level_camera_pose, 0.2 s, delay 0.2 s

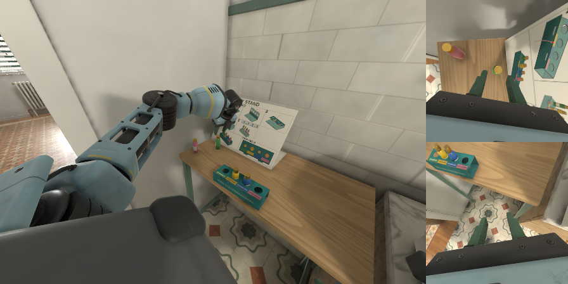R 217 352 72, 9 81 58, 98 1 -17, 42. L 37 358 687, -21 91 37, 89 1 46, 42. Base. Head 55 32. Camera 483, 0 53 85, 100 0 0
R554588268509581558598501483042 L509589422479591537589501546042 B500500500 E500500

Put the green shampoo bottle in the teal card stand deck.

L508589426479590538588501547042 E499500
